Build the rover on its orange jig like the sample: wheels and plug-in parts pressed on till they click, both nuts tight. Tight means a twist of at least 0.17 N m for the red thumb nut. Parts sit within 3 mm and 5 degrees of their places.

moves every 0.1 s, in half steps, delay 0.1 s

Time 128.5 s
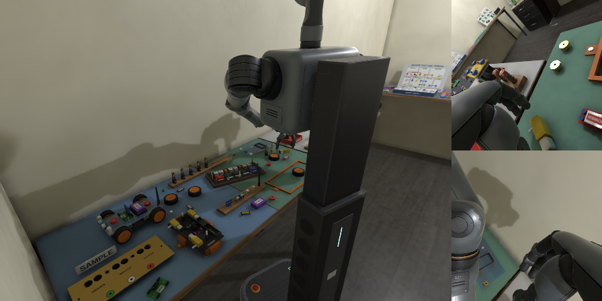C525 R584588595500600500413500549027t517525623i525569625m506569625r487540567e659575523 L582646575496599512403499477077t517500624i528407625m506406625r487459566e512559505

L500524496
L501514498
L498504499
hold
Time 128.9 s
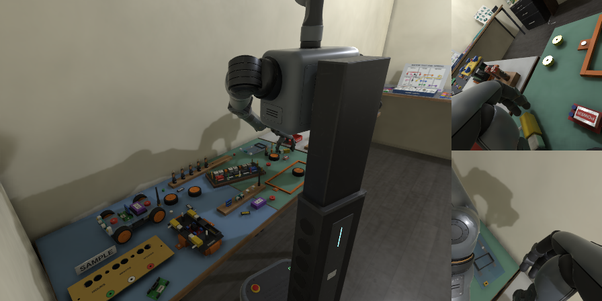C525 R584588595500600500413500549027t517525623i525569625m506569625r487540567e659575523 L581650574495599511403498478077t517500624i528407625m506406625r487459566e515562503

hold
Lt500498500i500501500m500503500
Lt500492500i499507500m500508500
Lt500489500i499510500m500512500
Lt500489500i499510500m500511500
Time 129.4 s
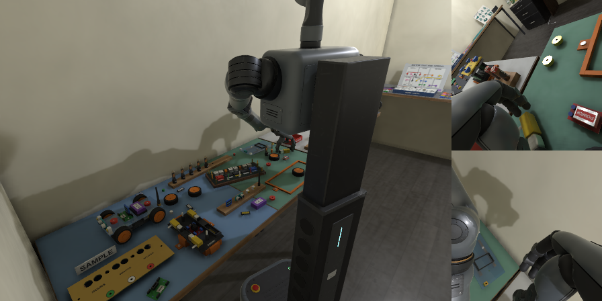C525 R584588595500600500413500549027t517525623i525569625m506569625r487540567e659575523 L581650574495599511403498478071t517497624i528409625m506410625r487459566e514562503

Lt500497500i500503500m500505500
Lt500498500m500501500
Lt500488500i500504500m500505499r500500498
Lt501478498i499509499m500510498r500500497
Lt501476497i499510499m500512497
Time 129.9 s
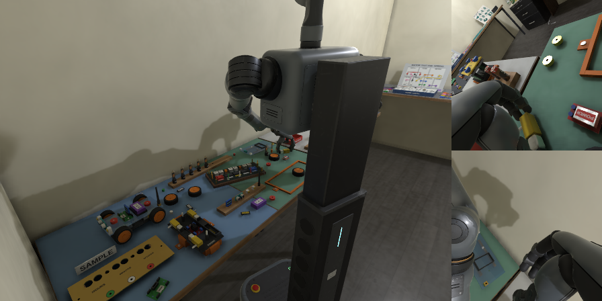C525 R584588595500600500413500549027t517525623i525569625m506569625r487540567e659575523 L581650574495599511403498478058t517491624i527416625m506417625r487459566e514562503

Lt502476496i499512499m500514497r500500497
Lt502476496r500500497
hold
Lr500500497
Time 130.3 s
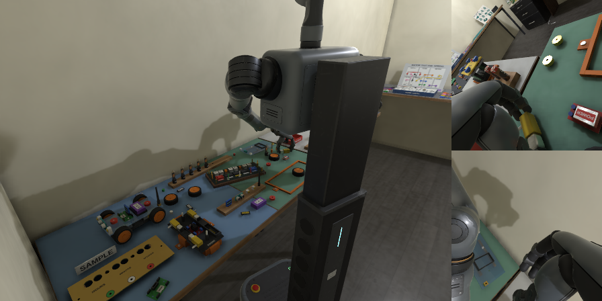C525 R584588595500600500413500549027t517525623i525569625m506569625r487540567e659575523 L581650574495599511403498478056t516490624i527417625m506417625r487459562e514562503

L501496498
L503480495
L506460490r500499498
L514440473
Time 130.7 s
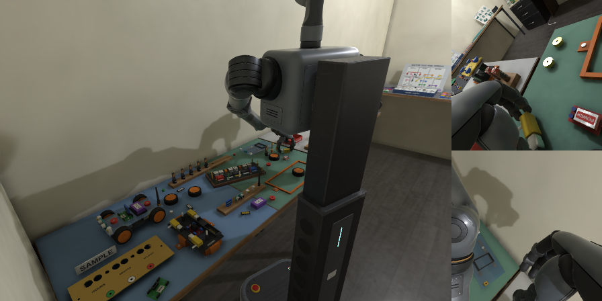C525 R584588595500600500413500549027t517525623i525569625m506569625r487540567e659575523 L582648573495599511403498478056t516490623i527417625m506417625r487459559e513560504

L523426455e449430525
L528422447r500499499e460424522
L530428448
L525444457
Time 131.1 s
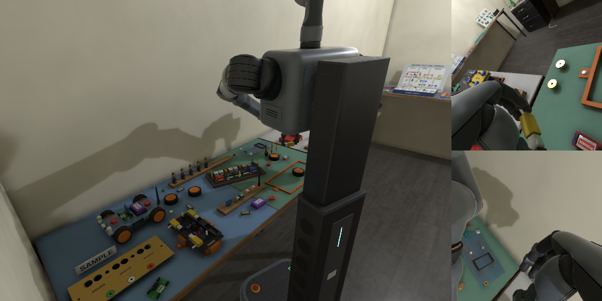C525 R584588595500600500413500549027t517525623i525569625m506569625r487540567e659575523 L586634566495599512403498477056t516490623i527417625m506417625r487458557e503546509

L517462468
L509482482
hold
hold
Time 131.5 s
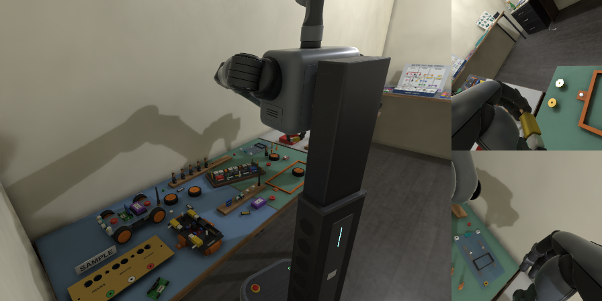C525 R584588595500600500413500549027t517525623i525569625m506569625r487540567e659575523 L590625559495599512403498477056t516490623i527417625m506417625r486457557e502535512

hold
L500498500
B499500506
B496500516
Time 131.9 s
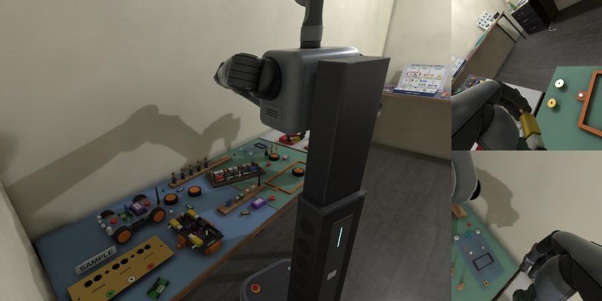C525 R584588595500600500413500549027t517525623i525569625m506569625r487540567e659575523 L590625559495599512403498477056t516490623i527417625m506417625r486457557e502535512

B493500529
R497498498 B490500541
R496498495 L497498498 B488499552
Lt503476497 B486499560
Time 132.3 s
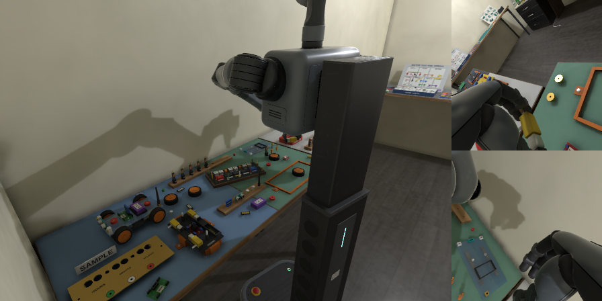C525 R575588593500600500409500542027t517525623i525569625m506569625r487540567e655575526 L583625557494599511405498470056t516490623i527417625m506417625r486457557e499535504

R497500498 B484499566
L499500497500498500500 B482499571
B481499577
B481498580
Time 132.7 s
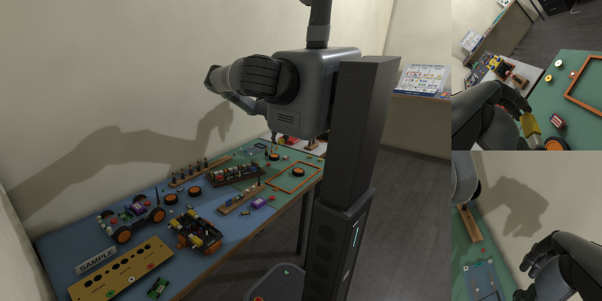C525 R550588585500600500403500524027t517525623i525569625m506569625r487540567e642575535 L566625551492599510412498452056t517490624i527417625m506417625r486457557e493535483

B481498581
R498498499 B481498579
B482498575
B483498570
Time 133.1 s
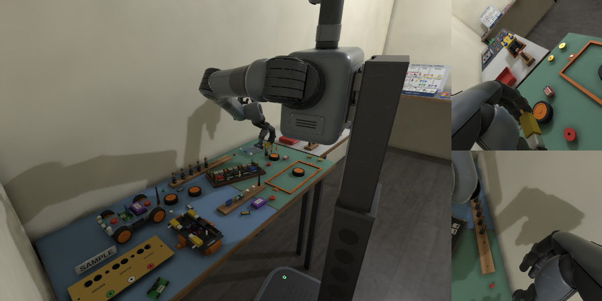C525 R523588568500600500400500500027t517525623i525569625m506569625r487540567e624575542 L546625539490599508426498432056t517490624i527417625m506417625r486457557e492534456

B484499563
R502500501 B486499555
B489499546
L501500503 B491499537
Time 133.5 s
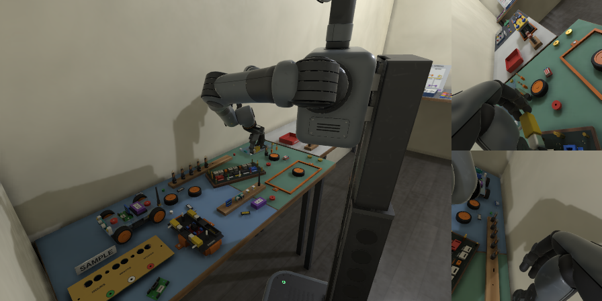C525 R505588551500600500402500481027t517525623i525569625m506569625r487540567e609575544 L533625527489599506441498420056t517490624i527417625m506417625r486457557e496534435

R501502503 B494499526
B497499514
R502500504 L502500501500502500500
hold
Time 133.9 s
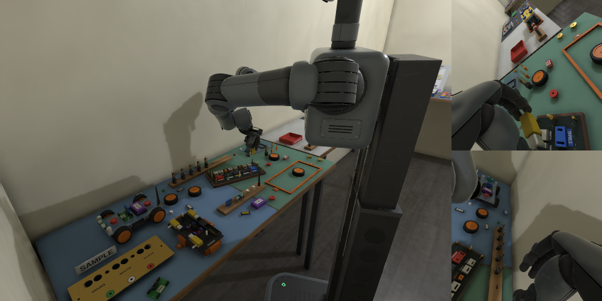C525 R498588542500600500404500473027t517525623i525569625m506569625r487540567e602575544 L528625521488599505448498415056t517490624i527417625m506417625r486457557e499534426

hold
hold
hold
L493500481500508500500 B500500500
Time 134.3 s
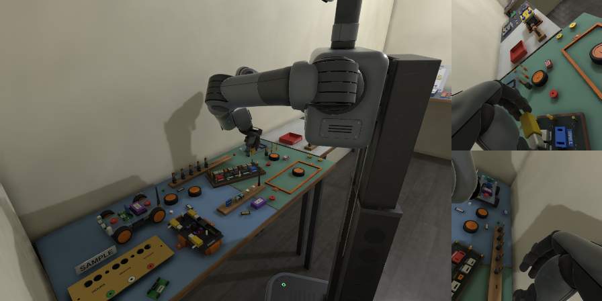C525 R498588543500600500404500473027t517525623i525569625m506569625r487540567e602575544 L528625521488599505447498415056t517490624i527417625m506417625r486457557e499535426

L486502463500518500500
L475502442500526500500
L472504428500534500500
L469504422500536500500
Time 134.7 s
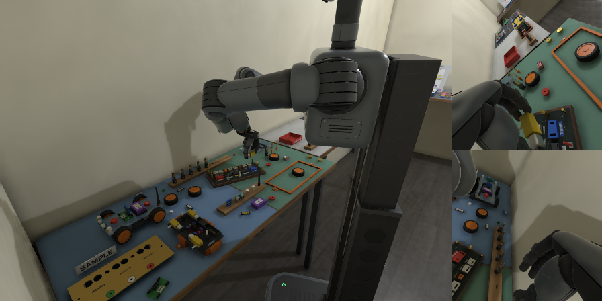C525 R498588543500600500404500473027t517525623i525569625m506569625r487540567e602575544 L525625514489599506437498422056t517490624i527417625m506417625r486457557e495538418

L470504420500538500500
L469504422500538500500
L469506422498538499500
L467506421498538499500
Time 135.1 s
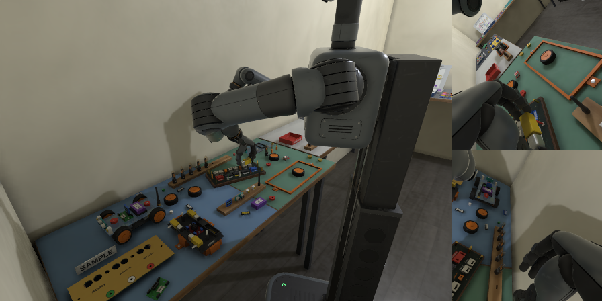C525 R498588543500600500404500473027t517525623i525569625m506569625r487540567e602575544 L518626497491599510418498442056t517490624i527417625m506417625r486457557e490543403

L467506421498538499500
L467506421498536499500
L469506422500536500500
L469506422500538500500
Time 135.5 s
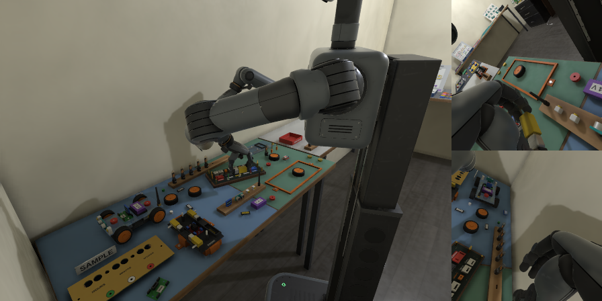C525 R498588543500600500404500473027t517525623i525569625m506569625r487540567e602575544 L511627480495599512406499467056t517490624i527417625m506417625r486457557e488545391

L469506422497538501500
L467506421497538501500
L467508421497538501500
L467508421497538501500
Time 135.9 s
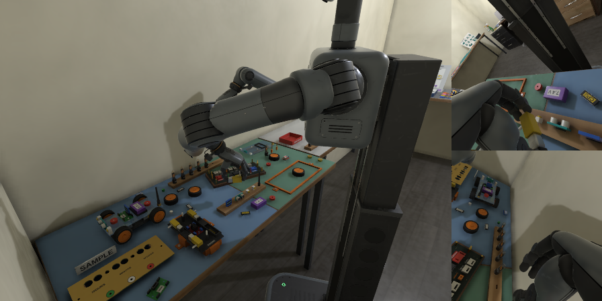C525 R498588543500600500404500473027t517525623i525569625m506569625r487540567e602575544 L505629463498599513400499495056t517490624i527417625m506417625r486457557e488543382

L466508422497538501500
L466506422498538499500
L469508422498536499500
L469508422499536502500
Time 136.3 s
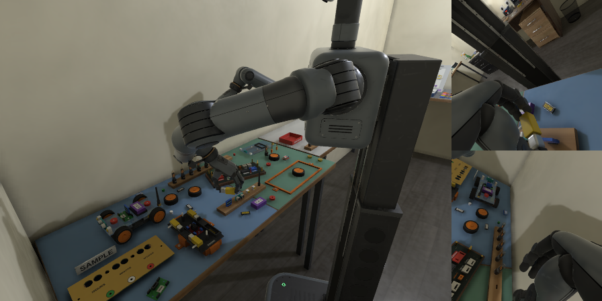C525 R498588543500600500404500473027t517525623i525569625m506569625r487540567e602575544 L498630446502599513403499523056t517490624i527417625m506417625r486457557e488541376

L468508423499538502500
L468510423497538501500
L468512423497538501500
L469514424498536499500
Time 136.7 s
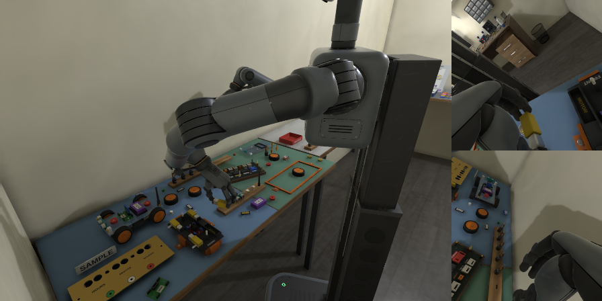C525 R498588543500600500404500473027t517525623i525569625m506569625r487540567e602575544 L491632429506599511413499549056t517490624i527417625m506417625r486457557e488538371

L472516428498534499500
L477518446500526500500
L484520464499516502500
L493514484499508502500
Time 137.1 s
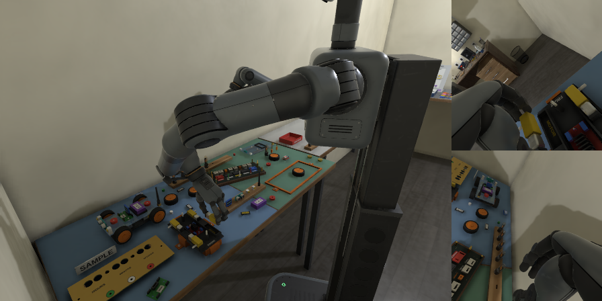C525 R498588543500600500404500473027t517525623i525569625m506569625r487540567e602575544 L485635414509599510427500568056t517490624i527417625m506417625r486457557e489536366

hold
L502500501
hold
hold
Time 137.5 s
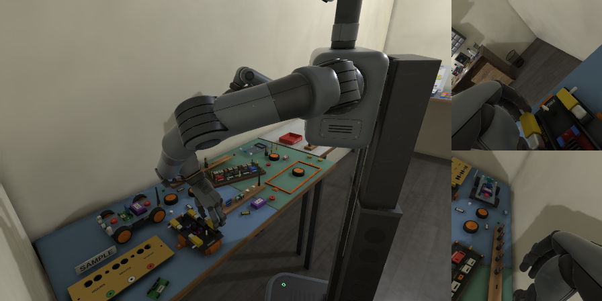C525 R498588543500600500404500473027t517525623i525569625m506569625r487540567e602575544 L484637412508599509430500571056t517490624i527417625m506417625r486457557e489537366

hold
L499504497505500496500
L499508497509498494500t501476497
L500510496512498491500
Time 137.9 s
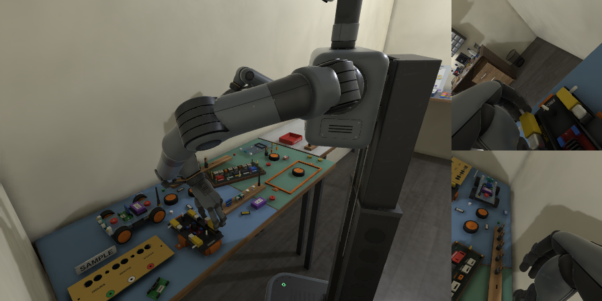C525 R498588543500600500404500473027t517525623i525569625m506569625r487540567e602575544 L484638412510599511429500571056t517490624i527417625m506417625r486457557e489537366

L500510496513498494500
L499512497508498495500
L500512500
L503508499492500505500
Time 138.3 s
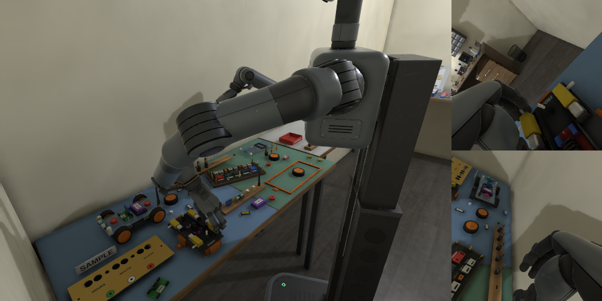C525 R498588542500600500404500473027t517525623i525569625m506569625r487540567e602575544 L484640412514597518428498570056t516490624i527417625m506417625r486457557e490539363

L506504499486500510500
L506500499482500514500
L506500499482500514500
L504502500489500510500
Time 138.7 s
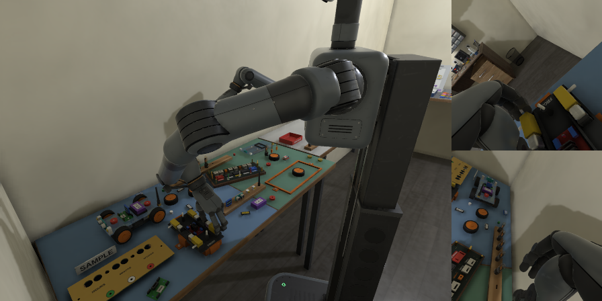C525 R498588543500600500404500473027t517525623i525569625m506569625r487540567e602575544 L485641411506599508428499570056t516490624i527417625m506417625r486457557e489539366

L501506498499500502500
L498508499505500496500
L498510499507500493500
L497510501506500494500
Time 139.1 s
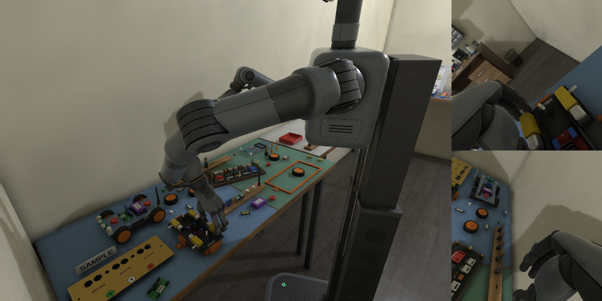C525 R498588543500600500404500473027t517525623i525569625m506569625r487540567e602575544 L485642411505600507428499570056t516490624i527417625m506418624r486457557e489539367

L497510501505500496500
hold
L499508502501500498500
hold
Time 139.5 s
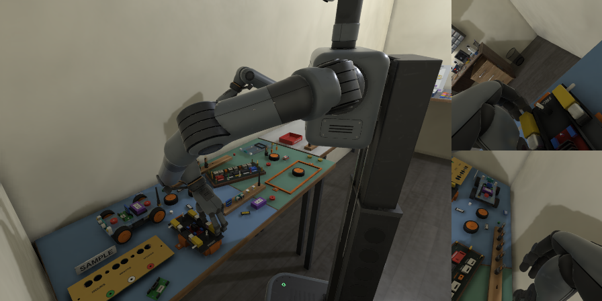C525 R498588543500600500404500473027t517525623i525569625m506569625r487540567e602575544 L485642411508599509428499570056t516490624i527417625m506418624r486457557e489540366

Lt503475497
L500508500t502481498i500508499m500510498
Lt501494500i500503500m500503500
Lt500501500i500499500m500499500
Lt500501500i500499500m500499500
Lt500501500i500498500m500498500
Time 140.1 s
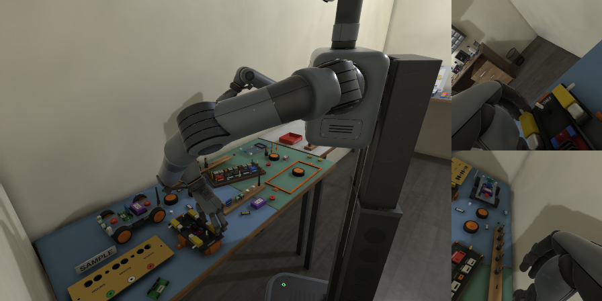C525 R498588543500600500404500473027t517525623i525569625m506569625r487540567e602575544 L485643411508599509428500570058t516491624i527416625m506417624r486457557e489540366

Lt500502500i500498500m500498500
Lt500506500i501494500m500495500r500501502
Lt500505500i501493500m500495500r500501505
Lt500503500r500501505
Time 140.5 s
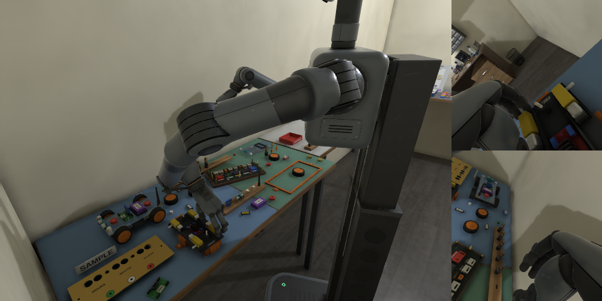C525 R498588543500600500404500473027t517525623i525569625m506569625r487540567e602575544 L485643411509599509428500570065t516494624i527413625m506413624r487458557e489540367

Li500499500r500501506
L502496501t501500500i500502500r500501505
L504480498
L507466493499500502500r500500502e496470491
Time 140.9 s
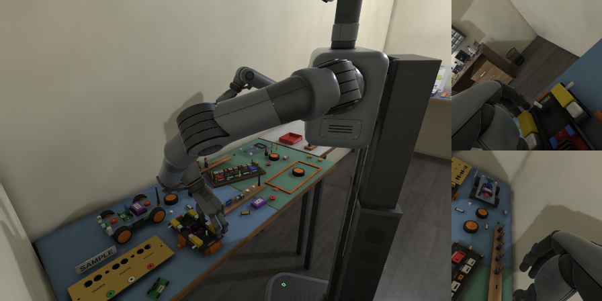C525 R498588543500600500404500473027t517525623i525569625m506569625r487540567e602575544 L485643411509599509428500570071t516497624i528409625m506410624r487459564e489540367

L524474477494502506500e500468481
L541492464489502510500e503480480
L544504459486502510500
L536510466490502508500
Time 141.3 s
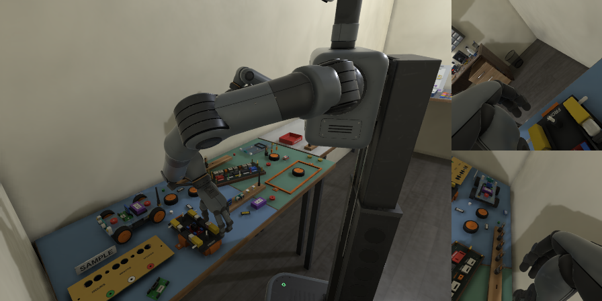C525 R498588543500600500404500473027t517525623i525569625m506569625r487540567e602575544 L490639407504600505429499571071t517497624i528410625m506410624r487460566e489535363

L522514480495502504500
L511518490t500496500
L503522495497500498500t499493501
L503526495t499491501
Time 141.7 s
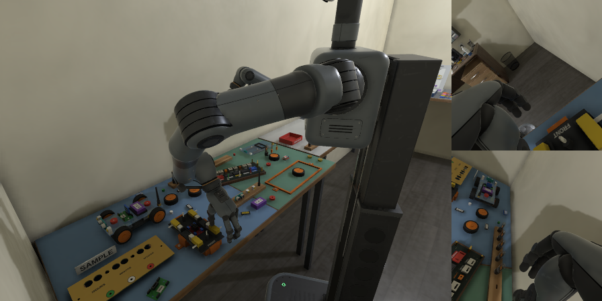C525 R498588543500600500404500473027t517525623i525569625m506569625r487540567e602575544 L494640402499600501430498571076t517503623i528410625m506410624r487459566e490534361

L504526493t500490501
L504528493t500488501
Lt500487501
Lt500485501
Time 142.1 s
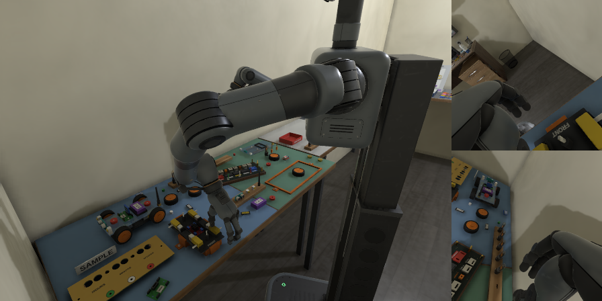C525 R499588543500600500404500473027t517525623i525569625m506569625r487540567e602575544 L495641402497600503430496571077t517503623i528410625m506410624r487459566e490534360

Lt500484501
Lt500483501
L504526493t500482500
L504528493t500481500
L504532493t500480500
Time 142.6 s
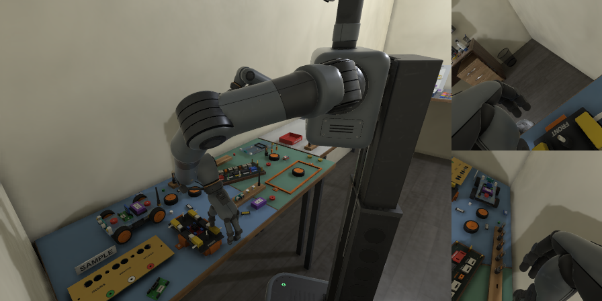C525 R499588543500600500404500473027t517525623i525569625m506569625r487540567e602575544 L494641402495600504430494571076t517502623i528410625m506410624r487459566e490534360

Lt500480500
Lt499479500
Lt499479500
Lt499478500
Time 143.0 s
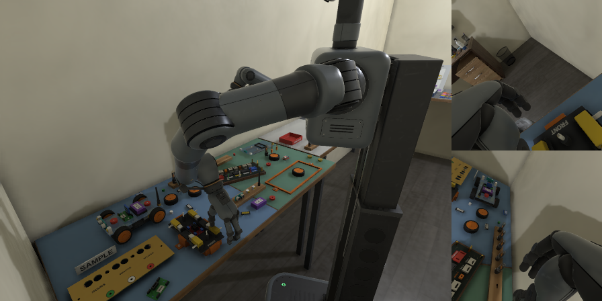C525 R499588543500600500404500473027t517525623i525569625m506569625r487540567e602575544 L494641403494600504430493571074t517501623i528410625m506410624r487459566e490534360

Lt499477500
Rt500496501i501505501m500496498 Lt500476500
Rt500485502i502517502m500483486
Rt500472501i503529501m500477469 Lt500475499
Rt500469498i503529498m500482460 Lt500474499
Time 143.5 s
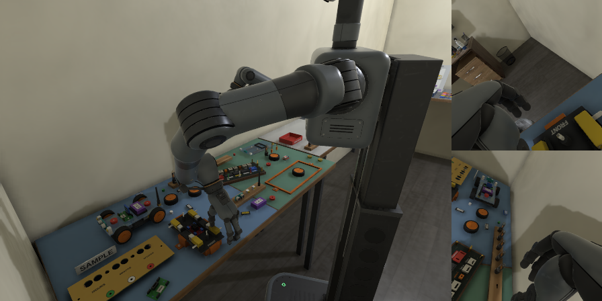C525 R499588543500600500404500473037t517515625i527581627m506556615r487540567e602575544 L494641403494600504430493571074t517501623i528410625m506410624r487459566e490534360

Rt500477496i502518496m500493468 Lt500473499
Rm500498485
Rm500499494 Lt499473499
Rm500500497
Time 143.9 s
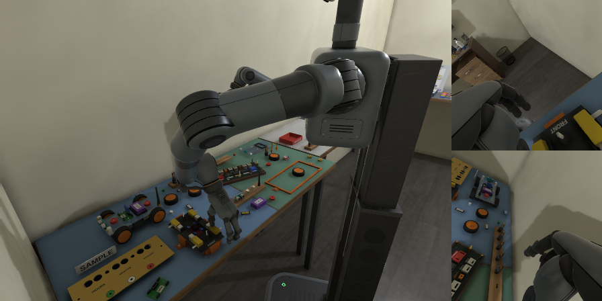C525 R499588543500600500404500473068t517488622i529601625m506544578r487540567e602575544 L494641403494600505430493571073t517499623i528410625m506410624r487459566e490534360

hold
R499504502t500510502i500499500 L506528490t500472499
R512518515500498500500t500516502i499493500 L499512497
R528534531500494500500t500516497i499491499 L495498504t500471499
